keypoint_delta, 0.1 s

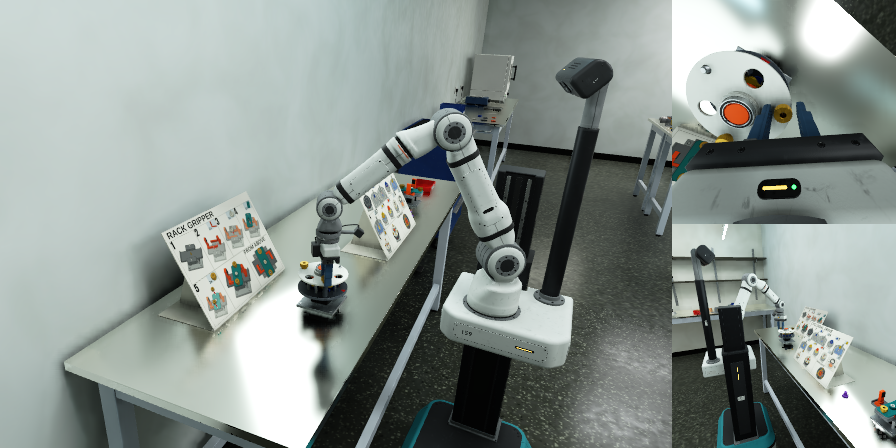R -1 646 1219, -1 100 0, 22 0 -98, 35. Base. Camera 763, 1 36 93, 100 -4 0

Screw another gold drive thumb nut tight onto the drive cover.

R500500500508500466492500534 B500500500
